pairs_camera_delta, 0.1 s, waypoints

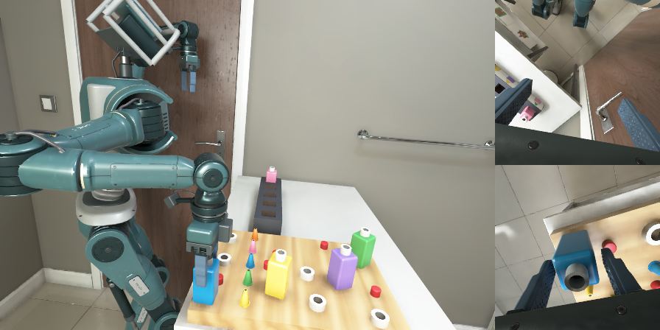R -82 211 566, -7 95 30, 17 -28 94, 60. L -236 -305 1105, -7 95 29, -45 -29 84, 110. Base. Camera 479, 7 -95 -29

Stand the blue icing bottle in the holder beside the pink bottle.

R: position x=+0 y=+4 z=+1 rotation rx=+0.0 ry=+0.0 rz=-0.1 | L: position x=+0 y=+0 z=+1 rotation rx=+0.2 ry=+0.0 rz=+0.1 | base forward=+0 left=+0 turn_left=+0.0
